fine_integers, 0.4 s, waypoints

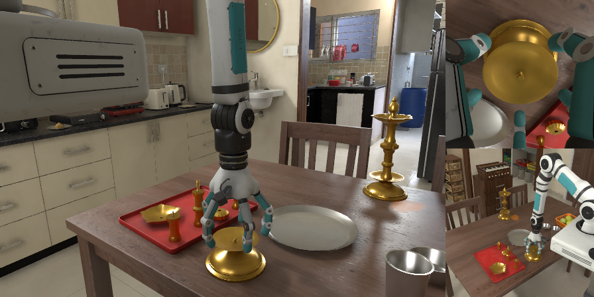R 440 -72 82, 0 0 -100, 67 75 0, 113, tips 0 -64 147, 61 -20 147, 38 52 147, -38 52 147, -61 -20 147. Base. Camera -119 -356 430, 85 47 -25, 48 -88 -3
44047,-7203,8169,11200,29346,-11,11310,0,-6411,14694,6055,-1972,14662,3811,5232,14668,-3817,5238,14656,-6061,-1997,14685,0,0,0

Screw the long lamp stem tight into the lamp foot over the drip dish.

44323,-7234,9045,11239,29348,-28,11296,0,-6325,14693,6017,-1967,14660,3754,5162,14668,-3760,5168,14657,-6017,-1991,14683,-1,-4,-1
